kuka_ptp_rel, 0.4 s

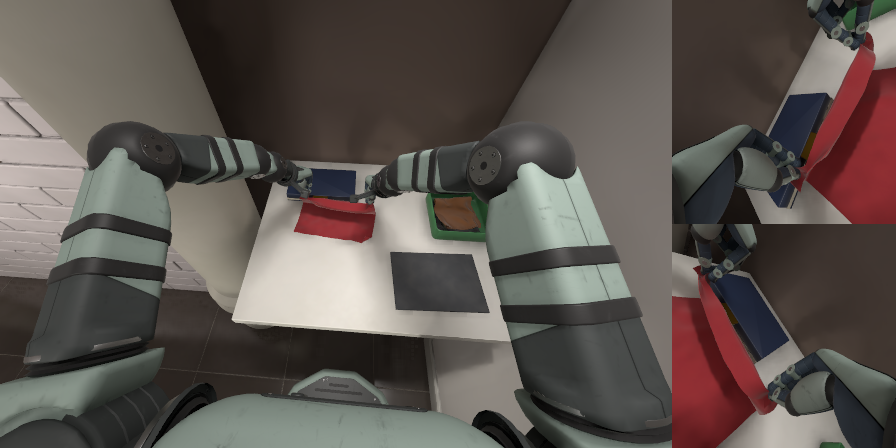R joints 117 -7 18 79 12 0 -5, 629 -54 97, 0 1 -100, 98 19 0, 0, tips 14 35 104, 20 40 105, 5 37 104, -8 36 47. L joints 111 14 25 75 8 -4 -37, 650 142 90, 1 0 -100, -93 38 -1, 0, tips 12 -33 105, 21 -40 105, 5 -38 104, -8 -36 47. Torso joints 787. Base. Head 5 54. Camera 129 7 670, 58 5 -82, 8 -100 0

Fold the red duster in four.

R: PTP_REL {A1 1.05, A2 -0.27, A3 0.72, A4 6.65, A5 0.74, A6 5.49, A7 1.72}
L: PTP_REL {A1 1.12, A2 2.80, A3 0.28, A4 7.45, A5 0.21, A6 5.53, A7 -1.34}
L: GRIP(0.1)
